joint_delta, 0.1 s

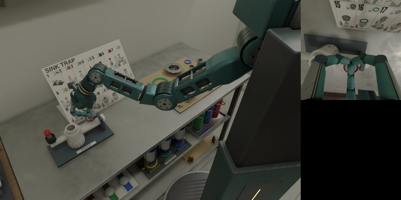R joints -73 42 72 14 -72 151, 236 578 111, 11 9 -99, 19 -98 -7, 5, tips 0 -11 136, 10 6 136, -9 5 136. Torso joints 654. Base. Camera -426 358 783, 73 -7 -68, -11 -99 -2

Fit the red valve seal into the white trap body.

R501501497500502499497t500501500i499500499m501499499
